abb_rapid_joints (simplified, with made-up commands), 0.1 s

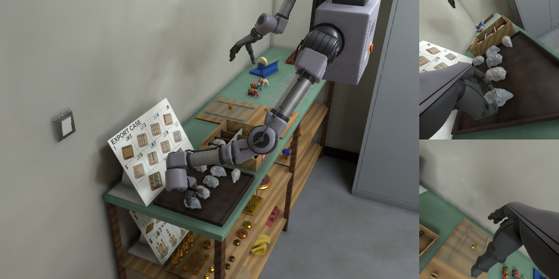R joints -47 140 122 8 -28 133, 507 -299 345, 0 0 -100, 100 0 0, 96, tips 15 -12 123, 26 105 124, 5 106 125, -16 106 122, -40 102 103. L joints 15 34 55 78 -83 -103, 409 441 43, 3 -12 -99, -26 96 -12, 15, tips 15 -28 124, 23 -72 126, 5 -43 74, -11 -40 66, -27 -37 59. Torso joints 670. Base. Camera -223 1562 1081, 38 -77 -51, -90 -44 0
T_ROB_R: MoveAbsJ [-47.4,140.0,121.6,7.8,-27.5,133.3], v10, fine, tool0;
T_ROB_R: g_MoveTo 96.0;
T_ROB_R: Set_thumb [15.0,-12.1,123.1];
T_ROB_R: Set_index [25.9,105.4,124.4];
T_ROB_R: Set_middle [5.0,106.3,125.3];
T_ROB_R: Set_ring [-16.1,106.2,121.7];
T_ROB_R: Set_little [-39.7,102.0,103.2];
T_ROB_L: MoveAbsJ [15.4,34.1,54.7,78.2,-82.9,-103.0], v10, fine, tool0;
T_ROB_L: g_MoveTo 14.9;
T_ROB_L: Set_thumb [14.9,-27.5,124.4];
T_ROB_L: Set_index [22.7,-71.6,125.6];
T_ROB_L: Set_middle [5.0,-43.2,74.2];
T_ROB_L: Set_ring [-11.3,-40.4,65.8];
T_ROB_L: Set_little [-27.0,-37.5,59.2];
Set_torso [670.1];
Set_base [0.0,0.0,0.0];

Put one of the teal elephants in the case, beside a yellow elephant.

T_ROB_R: Set_thumb [15.0,-12.0,123.1];
T_ROB_L: g_MoveTo 0.0;
T_ROB_L: Set_thumb [16.9,-47.2,117.8];
T_ROB_L: Set_index [20.7,-50.4,119.0];
T_ROB_L: Set_middle [5.0,-43.2,71.7];
T_ROB_L: Set_ring [-11.3,-40.4,63.4];
T_ROB_L: Set_little [-27.0,-37.5,56.2];
